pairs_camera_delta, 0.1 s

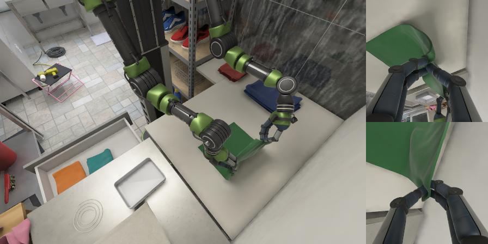R 196 184 699, 64 59 50, 71 -19 -68, 0, tips 0 -5 146, 12 5 147, -12 6 147. L 370 73 768, -24 73 64, 14 68 -72, 0, tips 0 7 145, 12 -7 146, -12 -5 146. Base. Camera 1710, -2 -57 -82

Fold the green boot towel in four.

R: position x=+5 y=+6 z=-1 rotation rx=+0.1 ry=-0.2 rz=+0.3 grip=+1 thumb thumb_x=+0 thumb_y=+27 thumb_z=-17 index index_x=+0 index_y=-21 index_z=-12 middle middle_x=+0 middle_y=-22 middle_z=-12 | L: position x=+4 y=+6 z=+0 rotation rx=+0.0 ry=+0.0 rz=-0.2 grip=+1 thumb thumb_x=+0 thumb_y=-24 thumb_z=-14 index index_x=+0 index_y=+19 index_z=-9 middle middle_x=+0 middle_y=+18 middle_z=-10 | base forward=+0 left=+0 turn_left=+0.0
